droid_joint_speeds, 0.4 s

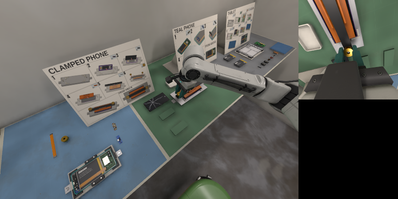R joints 87 66 -99 127 65 -98 139, 701 -194 55, 0 0 -100, -99 14 0, 25. Torso joints 409. Base. Head -35 55. Camera 501 154 517, 47 -33 -82, -57 -82 0

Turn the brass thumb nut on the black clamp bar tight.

[0.00, -0.01, 0.01, 0.00, 0.00, -0.01, 0.05, 0.55, 0.000, 0.000, 0.000, 0.000, 0.00, 0.00]
